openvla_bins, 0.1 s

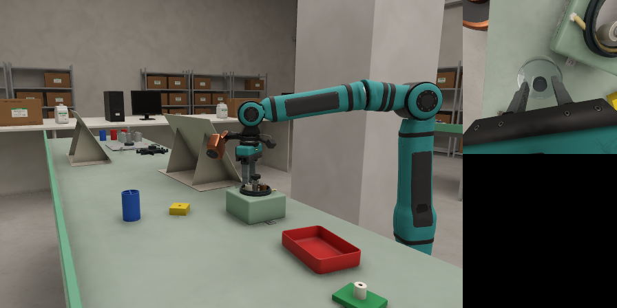R 59 89 1113, 0 99 17, -45 15 -88, 45. Camera 1248, 0 -98 -17

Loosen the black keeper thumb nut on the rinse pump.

128 123 124 128 141 130 105
